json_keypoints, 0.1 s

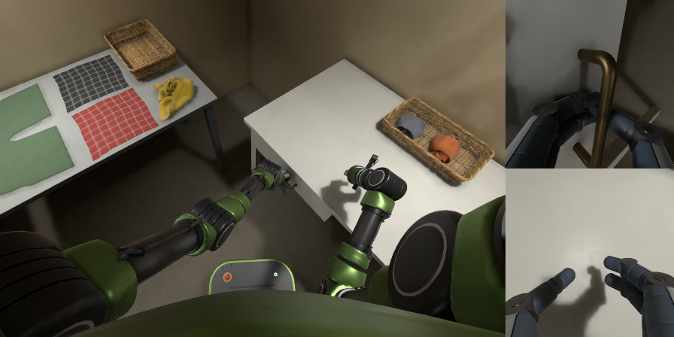R 427 -430 871, 26 -46 -85, -64 -74 21, 34, tips 0 -26 146, 12 25 147, -12 25 147. L 540 -183 693, 42 -61 -67, -38 55 -74, 0, tips 0 7 142, 12 5 141, -12 5 142. Base. Head -3 62. Camera 96 -3 1635, 47 -2 -88, -5 -100 0
{"right": {"points": [396.2, -374.4, 973.3, 444.5, -409.7, 865.8, 409.7, -449.7, 877.0], "thumb": [0.0, -26.2, 145.7], "index": [11.5, 25.1, 146.9], "middle": [-11.5, 25.1, 146.6]}, "left": {"points": [489.8, -110.2, 773.4, 536.4, -178.0, 685.4, 544.0, -189.0, 700.2], "thumb": [0.0, 7.3, 142.0], "index": [11.5, 4.7, 141.2], "middle": [-11.5, 4.8, 142.0]}, "base": [0.0, 0.0, 0.000], "head": [-0.052, 1.082]}

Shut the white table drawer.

{"right": {"points": [396.4, -374.6, 973.0, 444.5, -410.0, 865.5, 410.0, -449.8, 876.7], "thumb": [0.0, -25.6, 145.6], "index": [11.5, 24.6, 146.9], "middle": [-11.5, 24.6, 146.5]}, "left": {"points": [498.5, -120.7, 779.7, 545.5, -188.3, 691.8, 553.0, -199.4, 706.6], "thumb": [0.0, -16.3, 127.6], "index": [11.5, 14.3, 135.3], "middle": [-11.5, 16.1, 134.6]}, "base": [0.0, -0.1, 0.000]}
